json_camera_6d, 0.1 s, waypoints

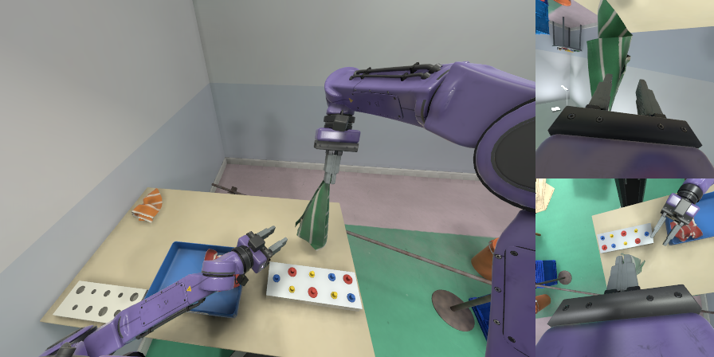R 160 -1 462, -7 97 25, -99 -9 10, 2. L 30 183 565, 71 -22 67, -67 -52 53, 43. Base. Head 3 44. Camera 1536, 0 -72 -70
{"right": {"position": [0.160, -0.001, 0.462], "rotation": [-0.122, 0.241, -0.963, -0.990, -0.094, 0.102], "gripper": 0.002}, "left": {"position": [0.030, 0.183, 0.565], "rotation": [-0.232, 0.825, 0.514, -0.666, -0.520, 0.534], "gripper": 0.043}, "base": [0.000, 0.000, 0.000], "head": [0.053, 0.769]}

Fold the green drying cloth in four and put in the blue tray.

{"right": {"position": [0.160, -0.001, 0.462], "rotation": [-0.112, 0.242, -0.964, -0.992, -0.087, 0.094], "gripper": 0.000}, "left": {"position": [0.029, 0.183, 0.565], "rotation": [-0.236, 0.825, 0.513, -0.664, -0.522, 0.535], "gripper": 0.043}, "base": [0.000, 0.000, 0.001], "head": [0.064, 0.770]}
